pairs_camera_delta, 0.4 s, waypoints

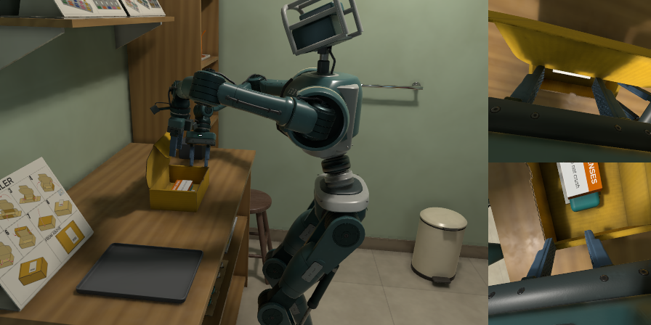R -175 3 1637, -7 99 -9, -99 -7 9, 46. L -237 -46 1465, -16 92 35, 10 -33 94, 73. Base. Camera 649, 2 -94 -34

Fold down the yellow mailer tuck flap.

R: position x=+0 y=+15 z=+6 rotation rx=+1.1 ry=+0.6 rz=+0.7 grip=-1 | L: position x=-8 y=+7 z=+2 rotation rx=+0.1 ry=+0.8 rz=+0.2 grip=+1 | base forward=-1 left=+0 turn_left=+0.0
